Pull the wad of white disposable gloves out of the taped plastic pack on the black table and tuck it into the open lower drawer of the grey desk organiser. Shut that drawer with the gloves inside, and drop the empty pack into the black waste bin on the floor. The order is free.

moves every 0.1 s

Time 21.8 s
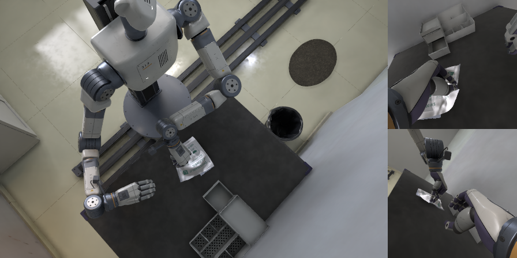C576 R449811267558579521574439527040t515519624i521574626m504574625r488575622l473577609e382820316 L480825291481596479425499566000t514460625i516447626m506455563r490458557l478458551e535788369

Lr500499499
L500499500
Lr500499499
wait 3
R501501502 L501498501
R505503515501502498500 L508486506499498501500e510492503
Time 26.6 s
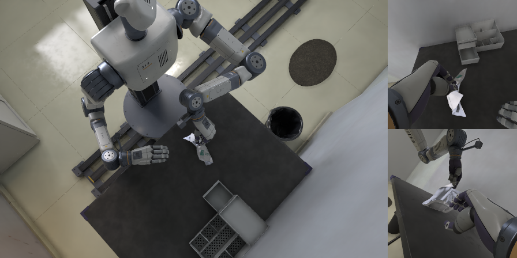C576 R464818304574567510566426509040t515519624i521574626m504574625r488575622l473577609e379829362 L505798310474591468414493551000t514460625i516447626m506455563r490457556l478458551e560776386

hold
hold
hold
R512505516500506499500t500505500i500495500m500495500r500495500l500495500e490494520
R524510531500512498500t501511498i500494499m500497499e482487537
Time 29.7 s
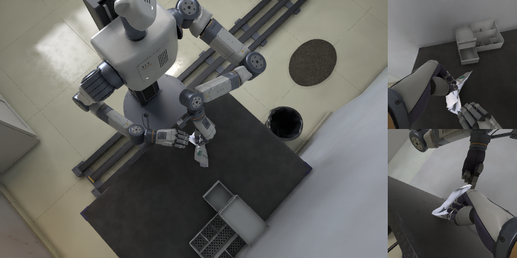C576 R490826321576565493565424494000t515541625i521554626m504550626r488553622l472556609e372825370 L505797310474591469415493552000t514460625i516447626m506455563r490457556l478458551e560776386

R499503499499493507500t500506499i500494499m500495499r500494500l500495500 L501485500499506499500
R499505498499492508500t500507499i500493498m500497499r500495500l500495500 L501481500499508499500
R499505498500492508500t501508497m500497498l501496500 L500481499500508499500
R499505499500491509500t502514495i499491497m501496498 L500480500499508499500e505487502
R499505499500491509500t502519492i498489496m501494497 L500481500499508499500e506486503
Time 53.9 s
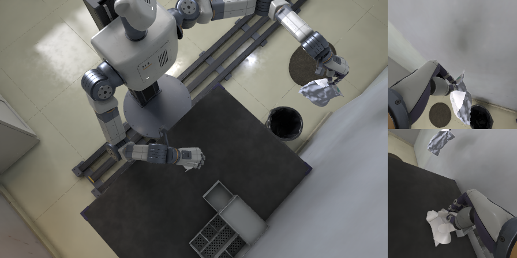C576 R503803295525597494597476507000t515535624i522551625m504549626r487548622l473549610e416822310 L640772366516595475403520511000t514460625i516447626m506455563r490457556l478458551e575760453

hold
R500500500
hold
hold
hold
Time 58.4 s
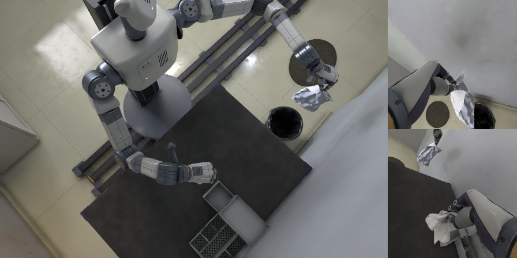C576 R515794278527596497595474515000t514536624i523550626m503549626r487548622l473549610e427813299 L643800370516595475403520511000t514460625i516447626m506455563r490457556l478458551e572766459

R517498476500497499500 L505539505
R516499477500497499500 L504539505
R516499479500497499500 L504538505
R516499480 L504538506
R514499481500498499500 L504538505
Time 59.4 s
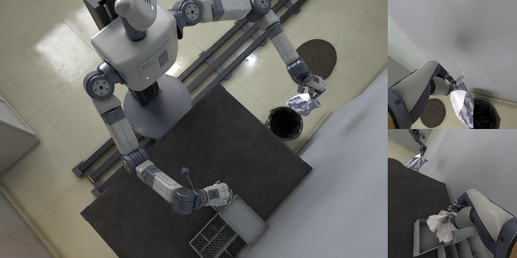C576 R529794260530595499593471523000t514536624i523550626m503549626r487548622l473549610e439800292 L648836375516595475403519511000t514460625i516447626m506455563r490457556l478458551e570777457

hold
hold
hold
hold
L500500500
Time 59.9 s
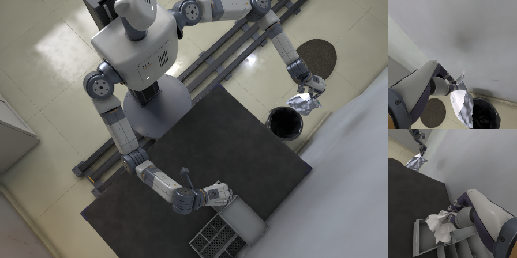C576 R528794260530595499593471523000t514536624i523550626m503549626r487548622l473549610e439800292 L648836375516595475403520511000t514460625i516447626m506455563r490457556l478458551e570777457

hold
hold
hold
hold
hold
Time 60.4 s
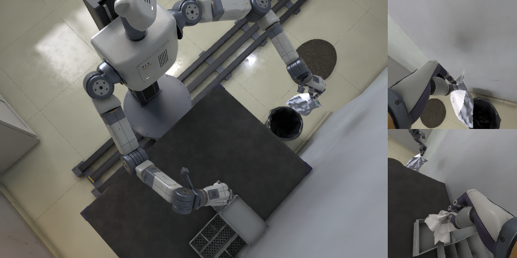C576 R528794260530595499593471523000t514536624i523550626m503549626r487548622l473549610e438800292 L648836375516595475403520511000t514460625i516447626m506455563r490457556l478458551e570777457

hold
hold
hold
hold
hold
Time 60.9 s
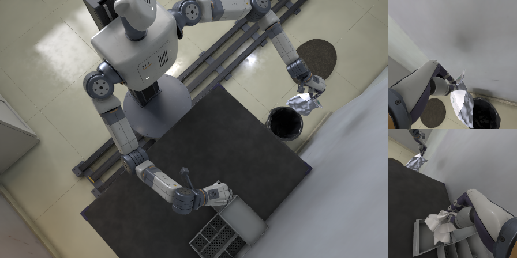C576 R528794260530595499593471523000t514536624i523550626m503549626r487548622l473549610e438800292 L648836375516595475403520511000t514460625i516447626m506455563r490457556l478458551e570777457

hold
hold
hold
hold
hold
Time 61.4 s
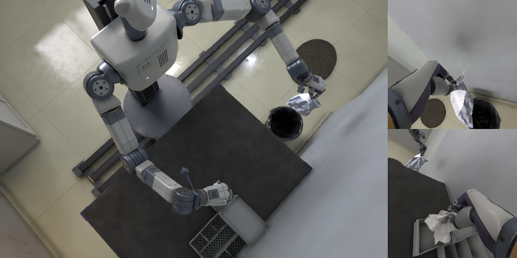C576 R528794260530595499593471523000t514536624i523550626m503549626r487548622l473549610e438800292 L648836375516595475403520511000t514460625i516447626m506455563r490457556l478458551e570777457

hold
hold
hold
hold
hold
hold
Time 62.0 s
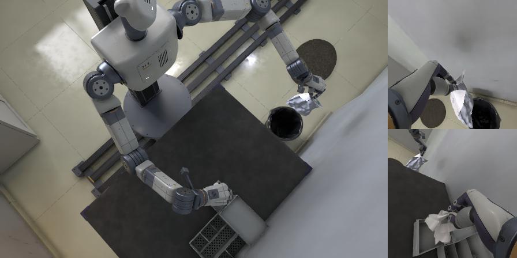C576 R528794260530595499593471523000t514536624i523550626m503549626r487548622l473549610e439800292 L648836375516595475403520511000t514460625i516447626m506455563r490457556l478458551e570777457

hold
hold
hold
hold
hold
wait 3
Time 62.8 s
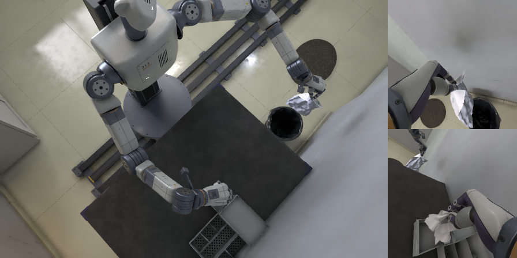C576 R528794260530595499593471523000t514536624i523550626m503549626r487548622l473549610e439800292 L648836375516595475403520511000t514460625i516447626m506455563r490457556l478458551e570777457

hold
hold
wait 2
R503505497500504500500 L500511499
R505510494500507500500 L500521498501500499500
R505515494501507500500 L499528498
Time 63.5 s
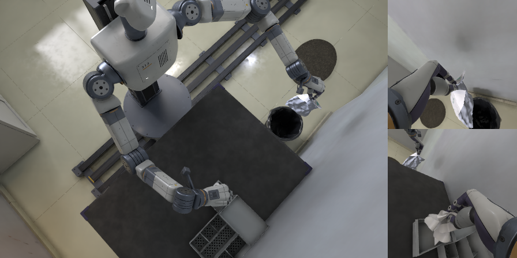C576 R529796259530595498594471518000t514536624i523550626m503549626r487548622l473549610e438801293 L648840375517595475403520512000t514460625i516447626m506455563r490457556l478458551e570779456

R503516495500506500500 L500527498
R500518498500506501500 L500527498500499499500
R498519500499505501500 L499527497
R496521500499505501500 L499527497
R494522500500504501500 L500527498
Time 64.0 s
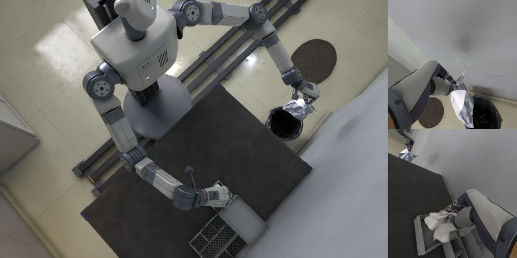C576 R529806257529596494596472509000t514536624i523550626m503549626r487548622l473549610e435807296 L648854373518595476403521511000t514460625i516447626m506455563r490457556l478458551e568786451

R493522501500504502500 L500527497500500499500
R493523501499504503500 L500527498500499499500
R494524501499504503500 L499527498
R496523500499504502500 L500526498e496511485
R498523500499503502500 L499527497500500499500e496511484
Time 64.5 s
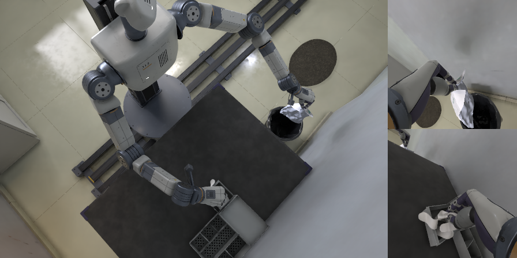C576 R526818258524597492597476502000t514536624i523550625m503549626r487548622l473549610e431812300 L647868372519595476403522510000t514460625i516447626m506455563r490457556l478458551e565793444

R499522500500502502500 L500526497e495513483
R499520500500502501500 L500527498501499499500
R500518500 L501526498
R500517500 L500526497
R500515500 L500525497
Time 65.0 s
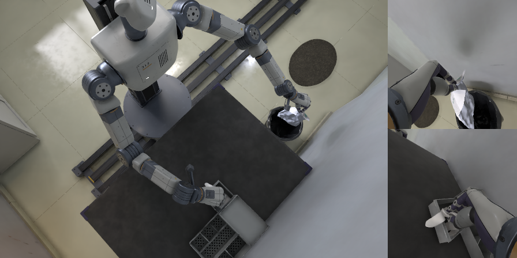C576 R526828257523597491597477500000t514536624i523550625m503549626r487548622l473549610e429815303 L648881371520595477403523510000t514460625i516447626m506455563r490457556l478458551e562800434

R500510500 L499516498
hold
L500500501
hold
hold
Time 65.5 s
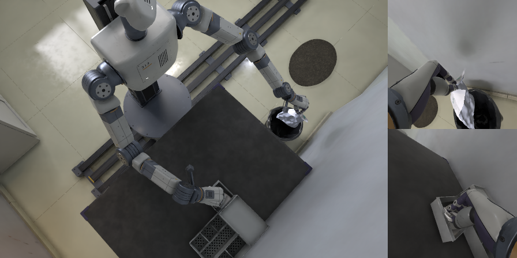C576 R526830257523597491597477500000t514536624i523550625m503549626r487548622l473549610e429816304 L647886370520595477403523510000t514460625i516447626m506455563r490457556l478458551e560803430

R502501500500503500500
R505502500499507500500
R506503500498509501500
R506503499498509501500
R505503499499507500500
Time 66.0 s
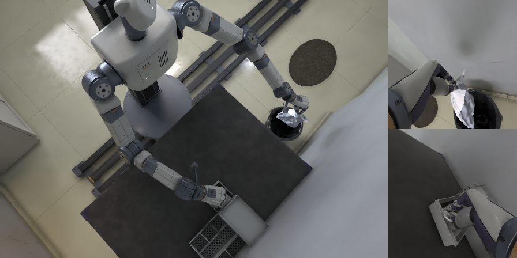C576 R528831257521597486597478490000t514536624i523550625m503549626r487548622l473549610e430817306 L647886370520595477403523510000t514460625i516447626m506455563r490457556l478458551e560803430

hold
hold
hold
Rt503516494i497490496l499501500 Lt503479492i504521491
Rt502509497i498498499m501501499r500506500l499505500 Lt502489496i502511496m500501504r500501502l500500501
Rt501499500i499511501m501511500r500510500l499513500 Lt501505498i499495499m500502507r500502506l500501503
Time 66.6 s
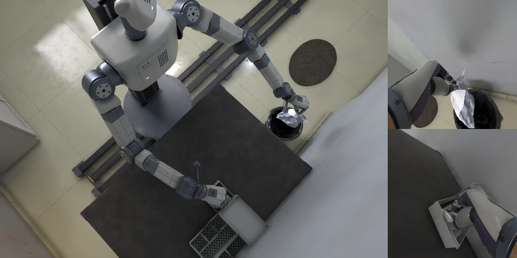C576 R528831257521597486597477487000t514536624i522551626m503551626r487550622l472551610e431818307 L647886370520595477403523510000t514460625i516447626m506456565r490458557l478458552e560803430

Rt501493500i499510499m501516500r500514500l500515500 Lt501513499i499485500m500501507r500502509l501502507
Rt501491501i499515499m501514499r501509499l500511500 Lt501514499i499484499m500501508l501502507
Ri499510499m500508499r500509500l500507500 Li499488500m500500505
Ri500505500m500502499 Lt500504500i499496500r500500502
Rt500499500l500504499
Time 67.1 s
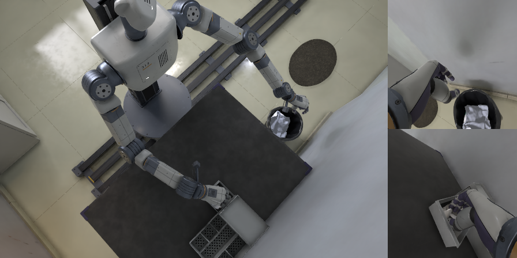C576 R528832257521597486597477487023t515528624i521566625m504566625r487564622l472566610e431818307 L647886370520595477403523510015t515474624i515432625m506457574r490460565l479461559e560803430

R500497500r500502500l501504499 L500494500i500501500m500500501
R499491500r500502500 L496475499
R499484501500500500500r500502500l500504500 L493457498
R499478502500500499500 L490448498e512476539
R499478502t501499500l498503500 L489449498e511475532
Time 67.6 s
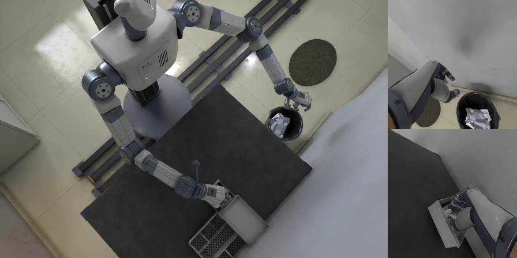C576 R527826258521597486596477486021t514529624i521565625m504566625r487567622l474568609e431817306 L644868370521595477403523509014t515474624i515433625m506457574r490460566l479461559e564797442

R498478501501500498500r500499500 L488449497500501500500e509475528
R498478501501499497500l497503500 L487450496e508476524
R497478501501499496500 L485450495500502499500e506477521
R497480501501499496500l498500501e502499499 L483451494500503499500
R496481502502500496500l500498501 L482452493500503499500
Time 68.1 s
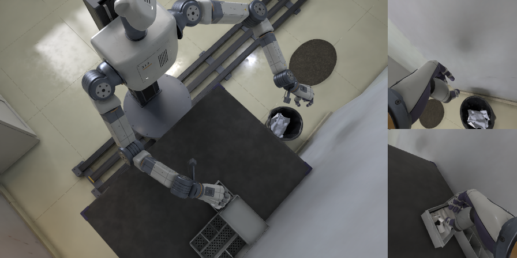C576 R526816258527595488595471487022t515528624i521565625m504566625r487565622l472570609e431816305 L637842367522595476404525512014t515474624i515433625m506457574r490460566l479461559e568784455

R496484503502500497500 L480453493500504499500
R497489502501500498500l501498500 L478454492500504499500
L477454492500505499500
L476454491500505499500
L479460493501505498500e503484506
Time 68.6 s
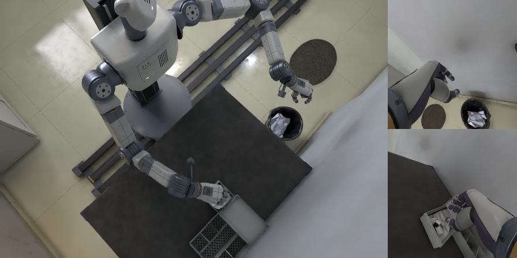C576 R525812259530595489594469486022t515528624i521565625m504566625r487565622l473568610e431816304 L625818363522594475406527520014t515474624i515433625m506457574r490460566l479461559e569776461

L488476495
L496493498500501500500
hold
hold
hold
hold
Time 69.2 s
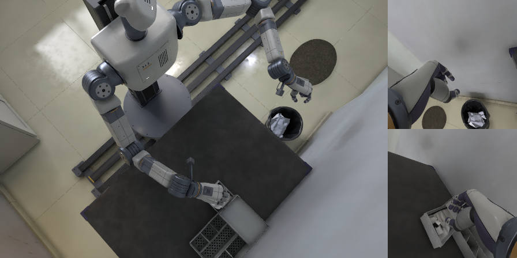C576 R525812259530595489594469486022t515528624i521565625m504566625r487565622l473568610e431816304 L623815363522594475406528521014t515474624i515433625m506457574r490460566l479461559e569774462

hold
R500499499500500499500r500499500l500498500 L498500498t500499500
R500492498500500496500t500504499i500499500 L484496488500503499500t500495499i500504499
R499485496501500493500t501514496i500494498m500497499 L468491476500506498500t501482495i502518495m500500498r500500498l500500499
R500481495501500491500t500506499i500498500m500499500 L459489469501507497500t500494499i500506499m500500499r500501500l500501500
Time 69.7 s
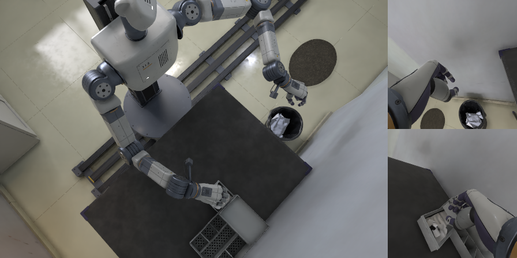C576 R525808258536593490592463486012t516536622i521562624m504564624r487565622l473566610e431816304 L614812356523594473408530526000t515464622i516443623m506457573r490460565l479461559e570775460

R501482494501500491500t501514496i500493498m500496499 L457489468501507497500t502481494i503518494m500500498r500500498l500500499
R503485493501499492500t499493502i500504501m500502501 L457492468500508497500t500500501i500500501m500500501r500500501l501500500e504507478
R505487492501499493500t500504499i500498499m500498499 L458494469500508497500t499509503i498492503l500500501
R507489491500500495500t499489503i500504502m500501501 L458496469501508497500i498489503
R508490489500500496500 L457499468501508497500r500500501l500500501
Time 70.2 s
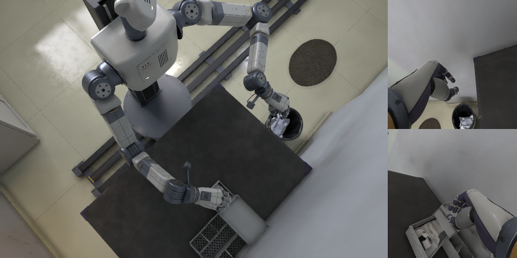C576 R528800254547588491587452486013t515535623i521562625m504563625r487565622l473566610e432815304 L592809340524593471415535539006t515469624i515438625m506457574r490460566l478461560e571780448

R510493488500500497500 L458501468500509497500
R511496487t500497501 L458503468500509497500e498513469
R513498486500500499500 L459505469500508497500e497512468
R514499485 L457506469501509497500e495513466
R515500485 L457507469501509497500e493513466
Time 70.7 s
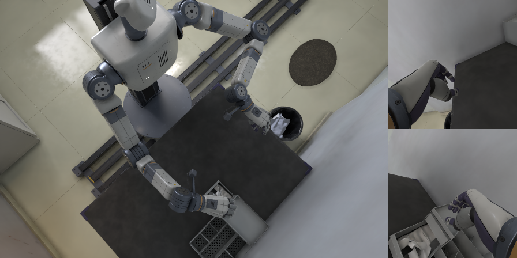C576 R535799247549587492586450486019t515530625i521564626m504564625r487565622l473566610e438810300 L570811324525592468424539552009t515470625i515436625m506457574r490460566l479461560e570787432

R515500485 L458506469500509496500e492511465
R515500486 L458506469500509497500
R514501487e506487491 L458507469500509497500
R512502487e501487489 L458507469500508497500
R510504488e503488491 L457507469500508496500
